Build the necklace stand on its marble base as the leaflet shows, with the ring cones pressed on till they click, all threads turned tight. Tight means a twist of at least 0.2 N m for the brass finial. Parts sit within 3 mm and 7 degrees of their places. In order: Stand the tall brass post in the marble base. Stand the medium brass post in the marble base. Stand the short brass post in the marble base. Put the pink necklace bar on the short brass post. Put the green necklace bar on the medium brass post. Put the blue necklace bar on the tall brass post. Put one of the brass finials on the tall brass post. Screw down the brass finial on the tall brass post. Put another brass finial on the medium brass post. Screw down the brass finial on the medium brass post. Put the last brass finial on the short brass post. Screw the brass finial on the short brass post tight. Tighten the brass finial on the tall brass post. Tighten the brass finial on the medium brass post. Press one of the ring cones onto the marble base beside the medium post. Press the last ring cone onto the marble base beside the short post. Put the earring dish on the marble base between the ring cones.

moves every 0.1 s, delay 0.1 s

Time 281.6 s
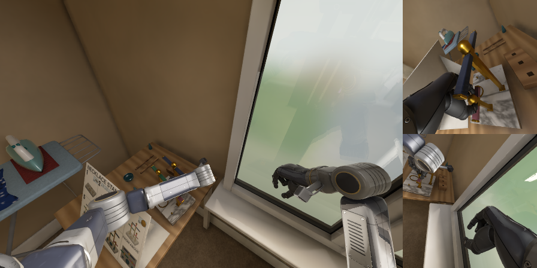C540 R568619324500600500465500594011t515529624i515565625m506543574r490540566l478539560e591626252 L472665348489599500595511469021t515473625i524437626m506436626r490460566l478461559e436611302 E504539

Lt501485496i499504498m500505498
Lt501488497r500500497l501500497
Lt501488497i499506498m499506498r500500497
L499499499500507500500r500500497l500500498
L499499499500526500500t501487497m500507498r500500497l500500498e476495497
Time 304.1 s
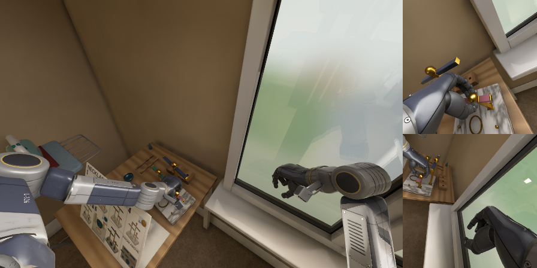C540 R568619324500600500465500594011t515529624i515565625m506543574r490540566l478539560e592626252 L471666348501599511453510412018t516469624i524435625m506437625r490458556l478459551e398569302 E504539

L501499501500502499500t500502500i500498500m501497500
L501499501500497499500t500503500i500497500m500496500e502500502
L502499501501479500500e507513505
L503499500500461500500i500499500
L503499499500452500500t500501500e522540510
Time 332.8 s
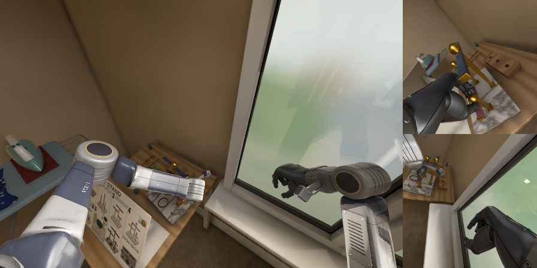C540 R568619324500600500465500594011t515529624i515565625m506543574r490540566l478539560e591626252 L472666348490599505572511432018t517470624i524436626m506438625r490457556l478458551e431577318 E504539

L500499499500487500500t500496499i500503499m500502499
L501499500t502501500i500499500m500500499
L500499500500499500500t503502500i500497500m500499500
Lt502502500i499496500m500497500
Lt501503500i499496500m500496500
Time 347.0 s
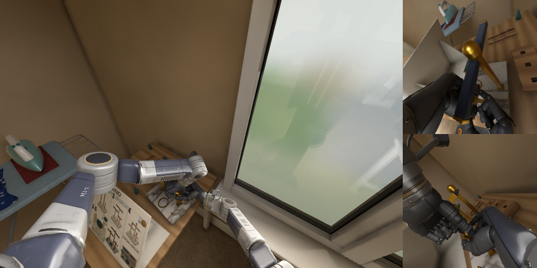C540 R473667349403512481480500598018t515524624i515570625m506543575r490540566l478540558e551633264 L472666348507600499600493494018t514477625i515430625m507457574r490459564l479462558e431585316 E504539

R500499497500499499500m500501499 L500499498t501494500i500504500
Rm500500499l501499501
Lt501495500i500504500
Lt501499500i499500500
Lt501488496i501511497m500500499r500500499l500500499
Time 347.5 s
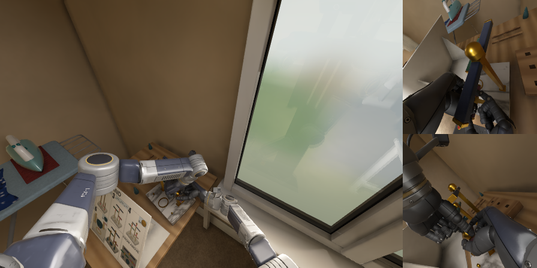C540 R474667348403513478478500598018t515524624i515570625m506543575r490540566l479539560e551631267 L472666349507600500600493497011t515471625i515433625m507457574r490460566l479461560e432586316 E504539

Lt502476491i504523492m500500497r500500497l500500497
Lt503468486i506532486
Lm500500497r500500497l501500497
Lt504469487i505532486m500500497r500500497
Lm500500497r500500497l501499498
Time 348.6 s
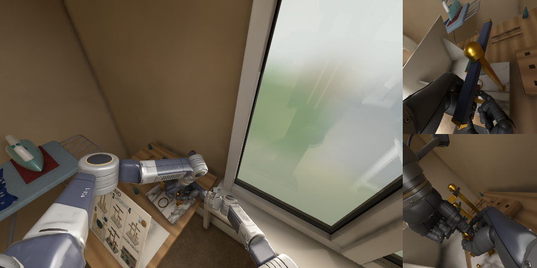C540 R474667348403512478478500598018t515524624i515570625m506543575r490540566l479539560e551631267 L472666348507600500600493497007t515468624i516435625m507457565r491459558l479460553e432586316 E504539

Rt500503500i500497500 Lm500499498r499499499l500499499
Rt500505500i500495500
Ri500495500
Rt500499500i500495500 Lm500499500r500498499l500499499
Rt500499500i500495500
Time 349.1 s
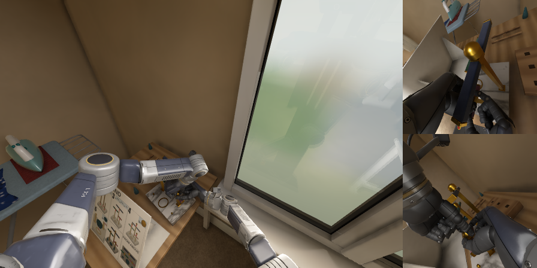C540 R474667348403512478478500598013t515527625i515566626m506543574r490540566l479539560e551631267 L472666349507600500600493497008t515468624i516435625m507456563r490458556l478459552e432586316 E504539

Rt500505499i500496499
Rt501515496i502487495m500500497r500500497l500500498
Rt502519495i503483494
Rt502518495m500500497r500500497l501500497
R501498498500506501500t502518495m500500497r500500497 L500499499500506500500e500495502
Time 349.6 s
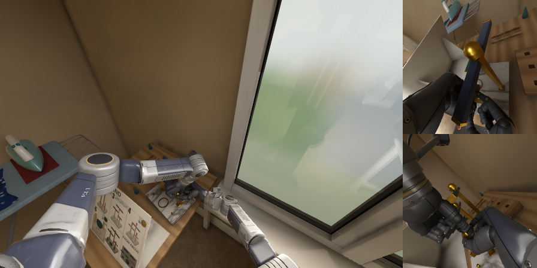C540 R474667348403513478478500598010t515528624i515563625m506544572r490540564l479539558e551631267 L473666348507600500600493497008t514468624i516435625m507455563r490457556l478458551e432586316 E504539

R501498497500513501500i503483494m500500497r500500497l501501497 L500499499500514500500
R501498495501517500500t502519494i503482493m500500497r500500497 L500499498500517500500
R500498495501517500500t502519494i503481493m500500497r500500497l500500498 L500499498500517500500t502475490i504526489
R501499497500512500500t503521493i504478491m500500497l500500498 L500499498500511500500t501478492i504524491
R501499499i504476491m500500497r500501497l500500498 Lt500475490i505527489
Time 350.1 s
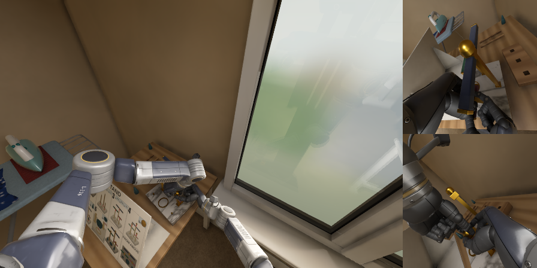C540 R474667348401512502502500600009t514530623i515564625m506544567r490540559l479540554e551635255 L472666348507600498596493473008t518468624i515435625m507455563r490457556l478458551e430583316 E504539

Rt503517495i503478492m500500497l500501498 Lt500471488i506530487
Rt502514496i502481493m500500497 Lt499468485i506534484
Rt503517495i504479492m500501498r499501499l500501499 L501499499500501500500t500467485i507535483
R500499498500507500500t503514496i503482494l500501499 L501499499500507500500
R500498497500514500500r500501499 L501499499501513500500t499467485e497493501
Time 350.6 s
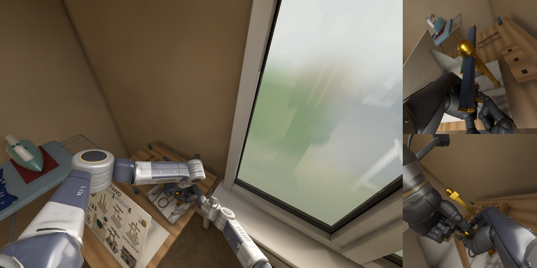C540 R474667348401512504504500600010t514529624i516564625m506544563r490542557l478541551e551636253 L472666348507600497595493470008t518468624i515435625m507455563r490457556l478458551e429583316 E504539

R500498497501518501500t503519495i503478492r500502499 L501499499501517500500
R498499496501518500500t503523493i504475490 L500499499500517500500
R498499497500511500500t504526491i505472488 L501499499500511500500
R498499499500504500500t504530489i506469486 L501499500t496468485i507536482
Rt505532486i507466483
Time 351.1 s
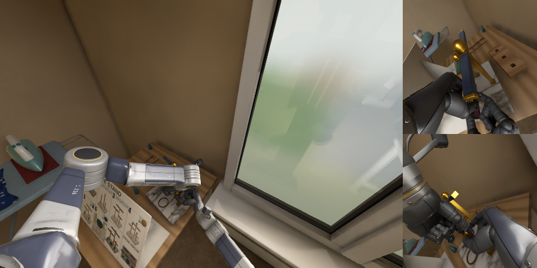C540 R474667348405512528528500596009t515530624i515563625m506545563r490543556l478542551e550637245 L472666348506600496586493449007t521467624i515435625m507455563r490457556l478458551e426580316 E504539

Rt505533485i507465481 L501499500500501500500t494468485i507535483
Ri507465482
Rt504526490i506471487 Lt498475489i506529487
Rt501510497i502488496 Lt497490497i502512497
Rt500499500i500501500 Lt500501500i500499500
Rt500498500i500502500 Lt499502500i500498500
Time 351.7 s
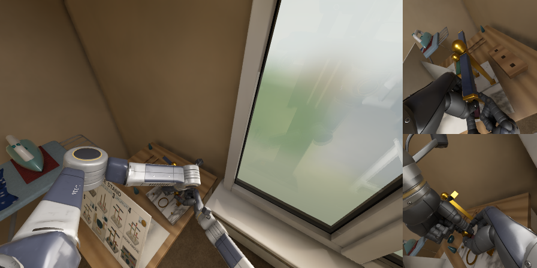C540 R474667348405512529529500596009t515530623i515564625m506545563r490543556l478542551e550637244 L472666349506600496585493448008t521468624i515434625m507455563r490457556l478458551e425580316 E504539

Rt500498500i500502500 Lt499503500i500498500
Rt500497500i500503500 Lt499504500i500498500
Rt500489501i500510500m500500502r500500503l500499501 Lt498513501i501490500m500501505r500501502l500501501
Ri500510500m500500506r500498506l500498505 Lt496512501m500501506r500502506l501502505
Ri500506500m500500507r500496505l500499504 Li500496500m499500506r500502504l500502504
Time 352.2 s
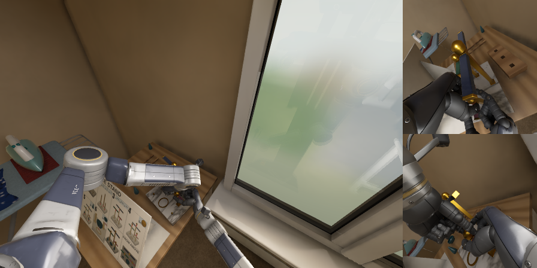C540 R474667348405512529529500596022t515521624i515573626m506545564r490543558l478541551e549637244 L473666348506600496585493448022t519477624i515425626m507456566r490458557l478459551e426580316 E504539

Rt500498500m500500504r500498505l500500504 Lt497505500m499500506r500503504l500500504
Rm500498506r500501503l501499504 Lt498505500m500501505r500502504l501501504
Rm500498507r500501503l501499504 Lt498504500l501501504
R501499499m500499507r500500502 Lt499504500m500500502
R504499497m500501504 L501495499t500503500r500499501
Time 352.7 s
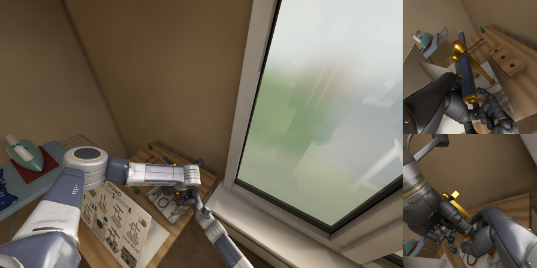C540 R474667348405512529529500596027t515518624i515576626m506543574r490541565l479539559e549637244 L472666348506600496585493448028t514483624i515423625m506457573r490461564l479461559e426580316 E504539

R509499496r500499501 L500490499t501501500r500499501
R515498495m500500499 L499484500t501499500r500499501
R518497494m500500498 L499481500t501498500r500500501e498488502
R518497493 L499481500r500500501
R516497494m500500499 L499483500
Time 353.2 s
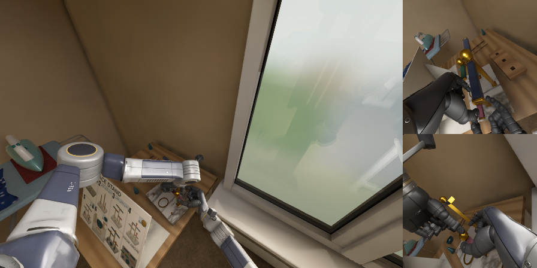C540 R479666346405512529529500596027t515517624i515576626m506543576r490540566l479539559e552637241 L472660349506600496585493448029t515484624i515423625m506456574r490460565l479461559e424576316 E504539

R511498496m500500499 L499489499
R505499498 L500495499
L500498499
hold
hold
R499499501500496500500t500503500i500496500 L500501499501496500500t500497500i500504500
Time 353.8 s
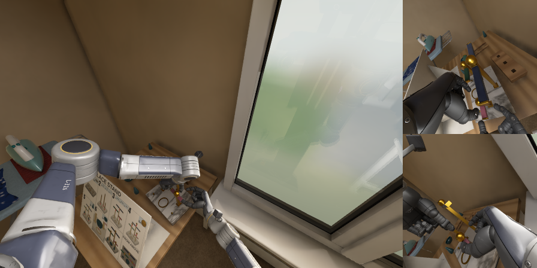C540 R484666345405512529529500596027t515517624i515576626m506543574r490540566l479539559e554637238 L472655349506600496585493448028t515483624i515423625m506456574r490460566l479461559e423574316 E504539

R497499503500491500500t501505499i501494499 L500503499500491500500t501495499i501505499
R495500506500486500500t502517497i502483497m500500497r500500498l500500498 L501505499500486500500t501484497i502517497m500500498r500499498l500500499
R494500507500483500500t500503500i500496500m500501500r500501500l500500501 L501506499500483500500t500497500i500504500m500501500r500499500l500500501e513508503
R494501508500481500500t501512498i501488497m500500499r500500498l500500499e488496532 L501507498500482500500t500487497i501513497m500500498r500500499l500500499
R493501507500481500500t499493501i499507501m500500502r500500501l500500501 L500507498500481500500t499506501i499493501m500500501r500500501l500500501
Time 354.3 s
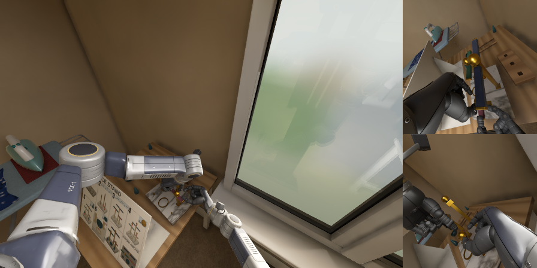C540 R482666347401512511511500599010t516529623i516564624m506544573r490540565l479539558e552637245 L472657349507600497593493465011t516472623i516435624m506457573r490459565l478461559e426577317 E504539

R491501506500481500500t499493501i499508501 L500508498500482500500
R491501506500483499500t499493502i499508502 L500510498500483501500t500507502i499492502r500500501
R487500502500488499500t500498501 L501514499500488501500t500502501
R484501498500494499500 L502517499500494500500
R488501496 L501511499
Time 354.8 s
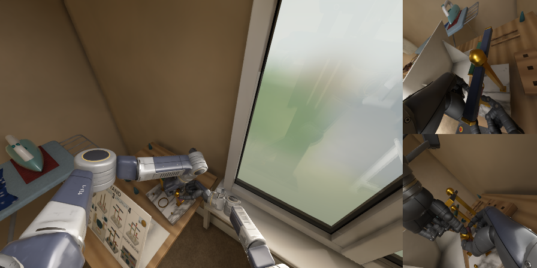C540 R478666349403512481481500598019t515523624i515571625m506543574r490540566l478539559e547632264 L472662348506600499600494494019t515477624i515429625m506457574r490460566l478461560e431583317 E504539

L500503498t500495500i500504500
Lt500494500i500505500
Li500505500
Lt500496500i500506500
Lt500499500i500502500
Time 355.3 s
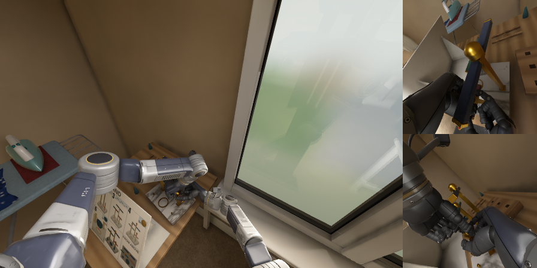C540 R474667348403513478478500598019t515523625i515571626m506544575r490540566l478539559e546632265 L472666348507600499600493497012t515472624i515433626m506457574r490460566l478461560e432585316 E504539

Lt502486496i502515496m500500499r500500499l501500498
Lt503472489i504527488m500500497r500500497
Lt504464483i506535482l501500497
Lt504465484i507534483m500500497r500500497
Lt503471488i505528488m500500497r500500497l501500497
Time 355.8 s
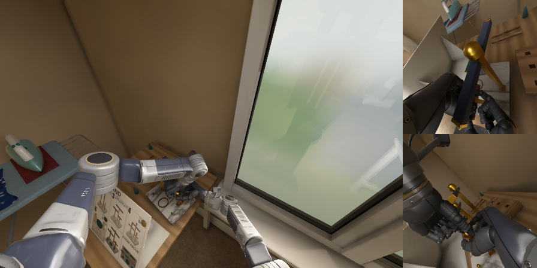C540 R474667348403513478478500598019t515523625i515571626m506544575r490540566l478539559e546632265 L472666348507600499600493497008t515469624i515436625m506457571r490460563l479461557e432585316 E504539

Lt501479493i503521493m500500497r500500497
Lt501484495i502516495m500500497r500500497l500500498
Lm500500497r500500497l500500498
Lm500500497l500499498
Lm500500497r499499498l500499498
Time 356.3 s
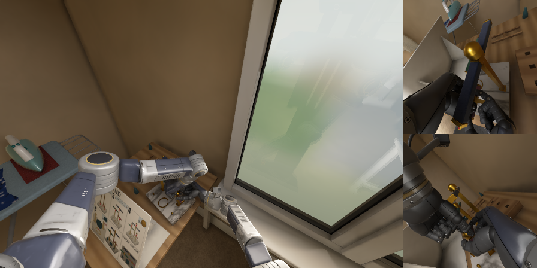C540 R474667348403513478478500598019t515523625i515571626m506544575r490540566l478539559e546632265 L472666348507600499600493497009t515470624i516435626m506456566r491460559l479461553e432585316 E504539

hold
Lm500499498r500499499l500499499
hold
L501499499t502483495m500499499r500499499l500499499
Rt500505500i500496500
Rt500506500i500495500
Rt500506500i500495500 Lt503483495r500499499l500499500
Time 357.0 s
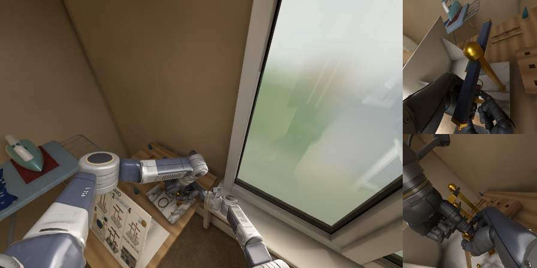C540 R474667348403513478478500598019t515523625i515571626m506544575r490540566l478539559e546632265 L472666348507600499600493497010t515470624i516435626m506455563r490458557l478459551e432585316 E504539

Rt500505500i500494500
Rt500500499i500494500
Rt501513496i502487496m500500498r500500499l501500499
R500499499t503527490i505474489m500500497r500500497l501500497
R500499499500499501500t505538483i507466482m500500497
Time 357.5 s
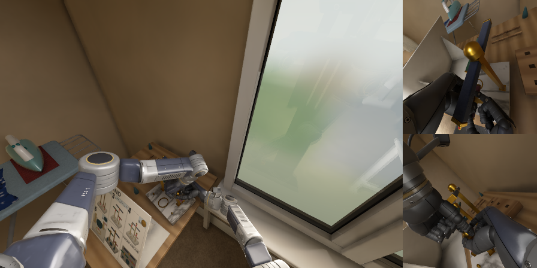C540 R474667348403513478478500598012t515527625i515565626m506544574r490540566l478539559e546632265 L472666348507600499600493497010t515470624i516435626m506455563r490457556l478458551e432585316 E504539

R500498499500500501500m500500497r500500497l501500497
R500497498501507500500m500500497r500500497 L500500499500507500500t502481494i502519493
R501498497501514500500m500500497r500500497l500500498 L500500499500514500500t502483495i501517494e496493501
R501498496500518500500t505533486i506470486m500500497r500500497l500500498 L500499498500517500500t503481494i502519494
R501498496500517500500t504530487i505471487m500500497l500501498 L500499498500516500500t502483494i502517494
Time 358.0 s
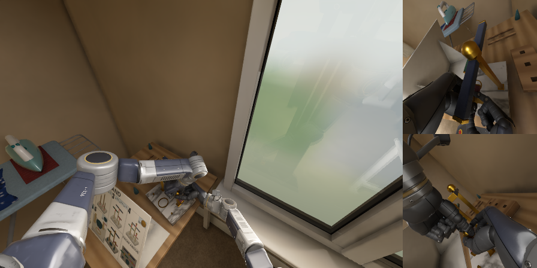C540 R473667348402512487487500599008t515530624i515563625m507544569r490540561l479539555e546634259 L472666348506600499599493487010t515470624i515436625m506455563r490457556l478458551e431584316 E504539

R502498498500511500500m500500497r500501497l500501498 L501499498500510500500t501481494i503519494
Rt505529488i506469485m500500497l500501498 Lt499483495i503517495
R501498501501501501500t505531486i505465482m500500497 Lt499480493i504521492
Rt505533485i506464481m500501498r499501499l500501499 Lt498484495i503518494
Lt498482494i503520493
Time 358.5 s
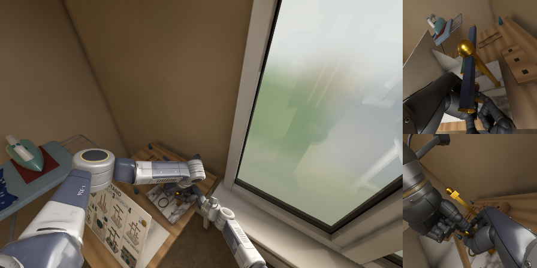C540 R474667348401513503503500600007t514532623i515564626m507544564r490541557l479540552e547636252 L472666348506600497596493471009t518469624i515435626m506455563r490457556l478458551e430582316 E504539

R501498500500502500500i507465482r500501499l500501499 L500499499501501500500t499477491i504525490
R501497499501509500500 L501499499500508500500t499478492i504523491
R501497498501515501500 L501499499500514500500t498482494i503519493
R501497498501518501500r499501499 L500499499500517500500t498479493i504523492e493492500
R501498498500518500500 L500499499500516500500t498476491i505527489
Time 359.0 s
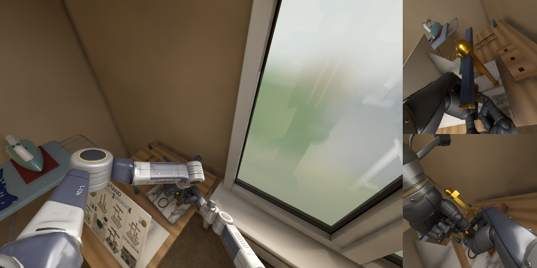C540 R473667348402512513513500599008t514532623i515565626m507545563r490542556l478542551e547636247 L472666348506600497592493462009t518469624i515435625m506455563r490457556l478458551e428582316 E504539

R501498499500512500500 L500500499501510500500t499472489i506530487
Lt499469486i506533484
R502499501 L501499500500501500500t499465484i507536482
hold
hold
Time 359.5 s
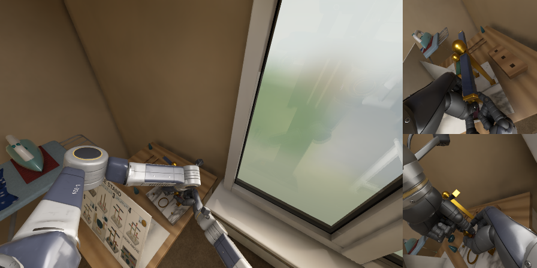C540 R473667348405512528528500596008t515532623i515565626m507545563r489543556l478542551e547637243 L473666349506600496585493448008t518469624i515436625m506455563r490457556l478458551e426579316 E504539

L500499499
hold
R503498501500498500500 L500499499500498501500
R504498501500494500500 L500499499500493501500
R504498501500493501500t502517494i503481493 L500499499500492500500t498481494i503519494
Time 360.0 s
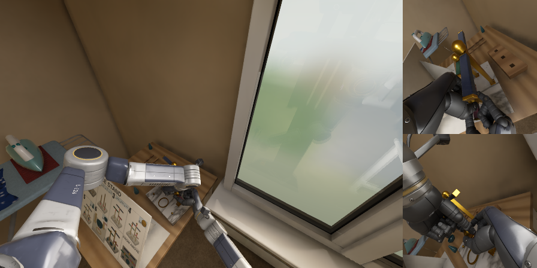C540 R473667348405513527527500596007t515532623i515564625m507545563r489543556l478542551e547637243 L473666348506600496586493449008t518469624i515436625m506455563r490457556l478458551e426580316 E504539

Rt500501500i500501500 Lt500499500i499500500
R502498499501498500500t500499500i500502500 Lt500501500i500499500
Rt500499499i500503500 Lt500502500i500497500
Rt500498499i500503500 Lt499502499i500497499
R501500499500500500500t501497500i500504500m500499503r500499502l500499501 L500500499t498505500i500495500m500500502r500501502l500501501
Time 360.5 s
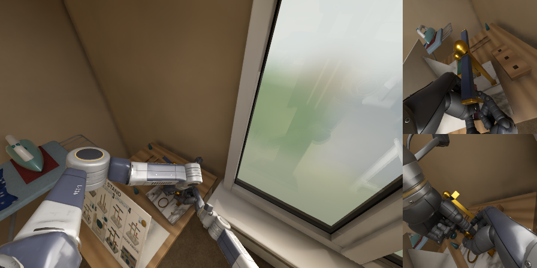C540 R474667348403512521521500598012t514528624i515566625m507545563r489543556l478542551e547637245 L473666349506600496589493455012t519472625i515435625m506455563r490457556l478458551e427581316 E504539

Rt501496501m500500506r500498506l501498505 L500500499t497504499i500497500m500501507r500503503l501502505
Ri500501500m500500506r500499504l500499504 Lt498502500m500502508r500502506l500501503
R500499500500495500500m500500506r500500503l501498504 L500499499500494500500m500501507r500501504l501502505
R499499502500484500500m500500502r500499505l501499504 L500499499500484500500t499500500m500500502r500500503e510504502
R499499503500476500500m499500502l501499504 L501500499500476500500m500500502r500500502l501501504
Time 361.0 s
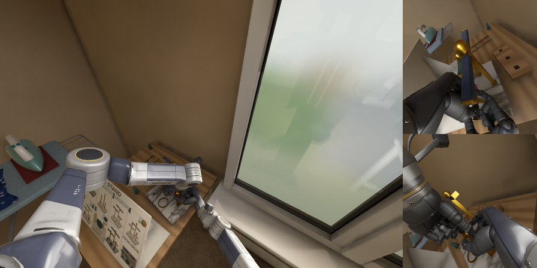C540 R474667348402512518518500598018t515524624i515570625m507544570r490541561l478540555e547636246 L472666349506600497590493458018t516477624i515430625m507457571r490460561l478460555e427581316 E504539

R501501504500472500500m499500502 L501500499500472500500m500500502r500500502l500500502
R501501503500475500500m500499503r500500502 L500499499500475501500r500500502
R501499500500486499500m500500502 L500499499500487501500m500499502r500500502l500500501
R501499498500495499500m500500502 Lt500496500i500504500r500500502
hold
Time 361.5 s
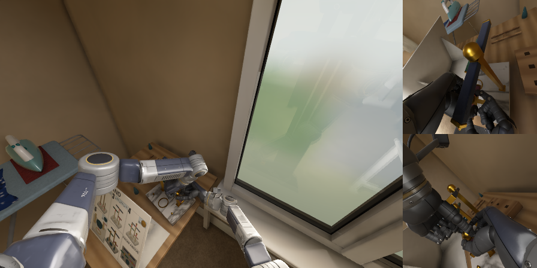C540 R474667349403512479479500598018t515523624i515570625m506543573r490540566l479539559e546632265 L472666348506600499600493496018t515476624i515430625m507457573r490460564l479461559e432585316 E504539

L500499498501500500500t500496500i500504500
Lt500497500i500504500
R500499500 Lt500497500i500505500
Lt500491498i501509498m500500499r500500499l500500499
Lt502477492i504522491m500500497r500500497l500500498
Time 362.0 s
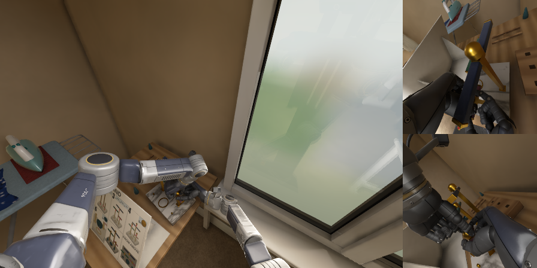C540 R474667348403512477477500597018t515523624i515570625m506543574r490540566l479539559e546631266 L472666349506600500600494497012t515472624i515434626m507456574r490460566l479461560e432586316 E504539

Lt504465485i506533484l501500497
Lt504465484i506533483m500500497r500500497
Lt504465484i506534483m500500497r500500497l501499497
Lm500500497r500500497
Lm500500497r500500497l500500498
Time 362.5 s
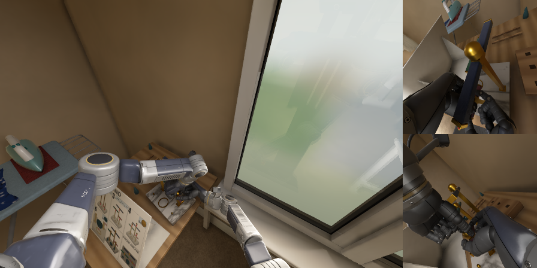C540 R474667348403512478477500597018t515523624i515570625m506543574r490540566l479539559e546631266 L472666348506600500600494497009t515470624i516436625m507456570r491460562l479461556e432586316 E504539

Lm500500497r500500497l500500498
hold
Lm500500497r499499498l500499498
hold
L501499499
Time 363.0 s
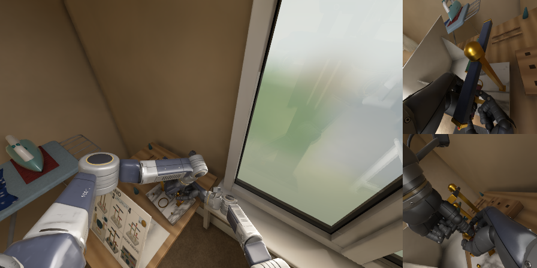C540 R474667348403512478477500597018t515523624i515570625m506543574r490540566l479539559e546631266 L472666348506600500600494497009t515470624i515436625m507456566r490460558l479460553e432586316 E504539

Rt500505500i500495500 Lm500499498r500499499l500499499
hold
Ri500495500
Rt500504500i500495500 Lr500498499
Rt500504499i500495499
Rt502518495i503482494m500500497r500501498l500501499
Rt503531487i505470486r500500497l501500497
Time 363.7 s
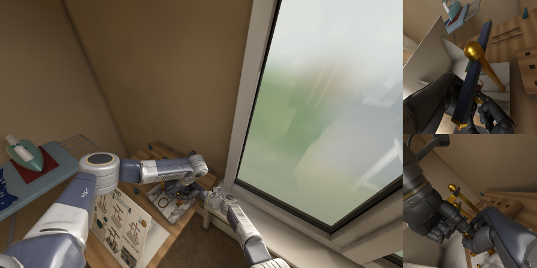C540 R474667348403512478477500597011t515528624i515565626m506543574r490540566l479539559e546631266 L472666348506600500600494497009t515470624i515436625m507455563r490457556l478458551e432586316 E504539

Rt504535484i507466483m500500497r500500497l501500497
R500498499500503500500t504535484i506465482m500500497r500500497l501501497 L500499499500502500500
R500498498501510501500m500500497r500500497l501500497 L500499499500509500500e497494501
R501498496501515501500t504529488i506471487m500500497r500500497l500500498 L500499499500515500500
R502498496500517500500t503521493i504478492m500500497r500501497l500500498 L501499499500518499500
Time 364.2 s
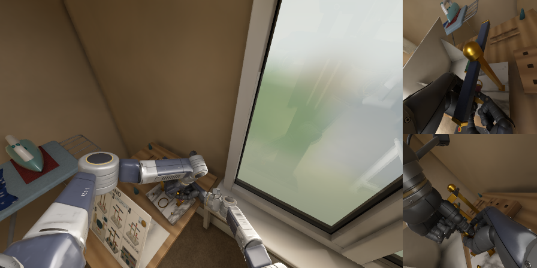C540 R473667348402512484484500599008t515531624i515563625m506544569r490540561l479540555e546633262 L472666348506600499599494491009t516470624i515436625m507455563r490457556l478458551e432585316 E504539

R502498497500515500500t502514496i503483495m500500497r500501497l500500498 L501499499500515500500
R502499499500509500500i503482494m500500497r500501497l500501498 L501500500500508500500
R501499500m500500497 L502500500500503500500t499466484
Rt503515495i503481493r500501498l500501499 Lt499469487i506531486
Rt503520493i504477491m500501498l500501499
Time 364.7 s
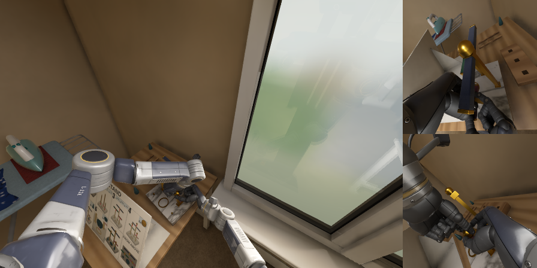C540 R474667348401513503503500600008t515531624i515564626m506544565r490541557l479540552e547636252 L472666349506600498596493471009t518469624i515436625m507455563r490457556l478458551e429583316 E504539

R501498499500503500500t504526490i505472488r500502499 L500499497500503500500t500468486i506533484
R501498498501510501500t504529488i506470486m500501499l500501500 L500499498500509500500t501467485i507534483
R500497498501516501500t505532486i506467483 L500499498500515500500e495492501
R500497498501518500500t505533485i507465482 L500499498500517500500t500467485
R501498498500516500500i507465482 L500499498500515500500
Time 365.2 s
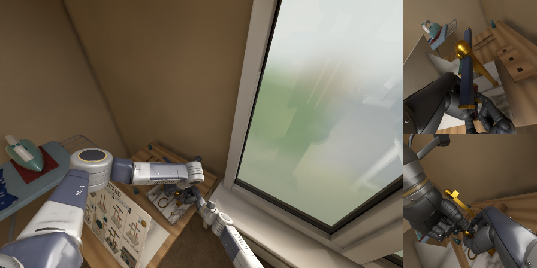C540 R473667348402512515515500599008t514531623i515564625m506545562r490543556l478542551e547636247 L472666349506600497591493460008t518469623i515436625m507455563r490457556l478458551e428581316 E504539

L500499498
R502499501500504500500 L500499498500503500500
L500499498500501500500
R502498501 Lt497468485i507535482
hold
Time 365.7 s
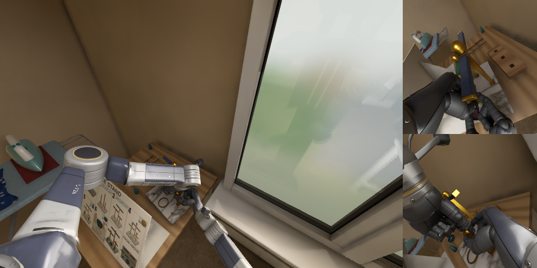C540 R473667347405513528528500596008t514532623i515565626m506545562r490543556l478542551e547637243 L473666349506600496585493448008t519468623i515436625m507455563r490457556l478458551e426579316 E504539

hold
R502497503501495501500 L500499498500493500500
R502497504501488501500 L500499498500487500500
R502498504501485500500 L500499498500484501500t496468485
R502498503500486500500 L500499497500485501500e510504502
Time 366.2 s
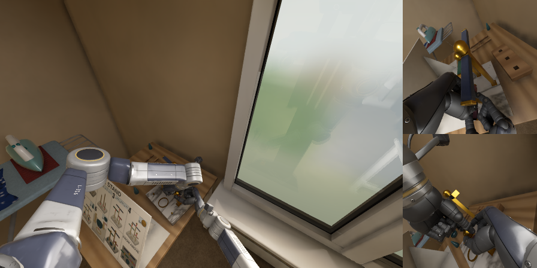C540 R473667348402512516516500599008t514532623i515564626m506545562r490543556l478542551e547636246 L473666349506600497591493459008t517468623i515436625m507455563r490457556l478458551e427581316 E504539

R502498502500491500500 L500499497500490500500
hold
hold
hold
hold
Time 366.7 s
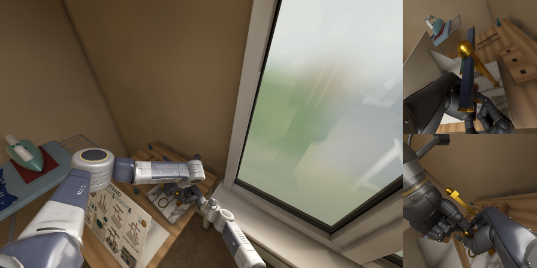C540 R474667348401512505505500600008t515530623i515563625m506545562r490543556l478542551e547636250 L473666349507600498595493469008t514468623i516436625m507455563r490457556l478458551e429582316 E504539

hold
Rt503518494i503482493 Lt500483494i503519493
Rt499500500i500499500 Lt501500500i500501500
Rt500499500i500501500 Lt500501500i500499500
Rt500499500i500503500 Lt499502500i500498500
Rt501498500i500504500 Lt499503500i500497500
Rt501495500i500507500m500500502r500499502l500499501 Lt499507500i500494500m500501503r500501502l500501501
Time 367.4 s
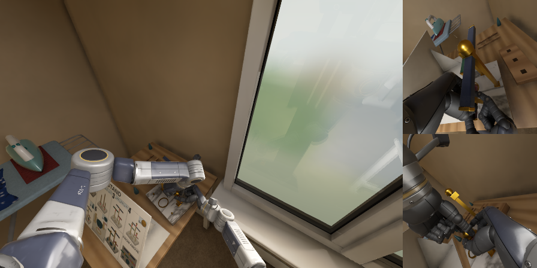C540 R474667348401512506506500600014t514526624i515565625m506545562r490543556l478542551e547636251 L472666349507600498595493469013t515472624i516433625m507455563r490457556l478458551e429582316 E504539

Rt502494500m500499507r500500504l500500503 Li500493500m500501507r500503503l500501504
Rt501496500m500498508r500499503l500499503 Li499497500m500502507r500502506l500501503
Rt500499500m500499507r500497504l501498505 Lm499500506r500501504l501501505
Rm500500505r500498504l501498504 Lt501501501m499500505
R503500498m500500502r500498504l500500503 L500497499i500501500r500500502l501501504
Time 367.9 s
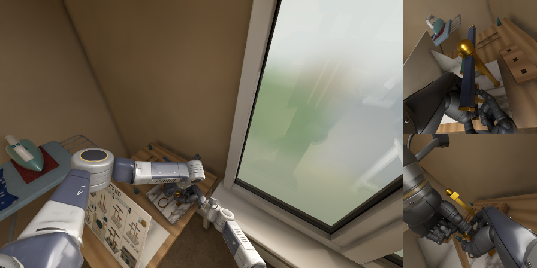C540 R474667348401512506506500600021t515521624i515572625m507543571r490540561l478540556e547636251 L472666348507600498595493470021t514478624i515427625m506457571r490460561l478460556e429582316 E504539

R507499498m500500502r500500502l500500502 L499492500r500500502l500500502
R513498498r500500502 L499486500r500500502
R518497498r500500502l501500501 L499482499r500500502l500500501
R519496499r500500502l501500501 L500481499r500500502
R518497499 L500482499r500500502
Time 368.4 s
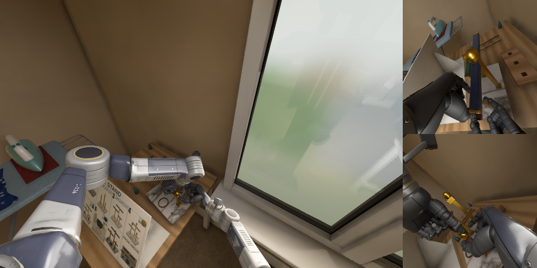C540 R480666348401512506506500600021t515521624i515572625m507543574r490540565l479539559e548636249 L472660349507600498595493470021t515479625i515428625m506457574r490460565l479461559e427580316 E504539

R514498499 L500486499e500491502
R508498499 L499492499
hold
L500499500
hold
